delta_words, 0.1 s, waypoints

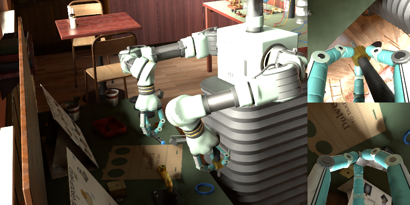R -62 777 1640, 3 100 -7, 48 -8 -88, 11, tips 0 -9 145, 14 7 146, -14 7 146. L 138 729 1295, 40 87 30, -17 -25 95, 26, tips 0 22 146, 15 -8 144, -21 -11 146. Base. Camera 952, -3 37 93, 100 7 0

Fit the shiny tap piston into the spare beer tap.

R right 2 near 4 tipaway 0 close 11t501510495i471490480m530490480 L down 2 near 4 tipaway 0 close 14t499487494i490504495m517514490 B509539451
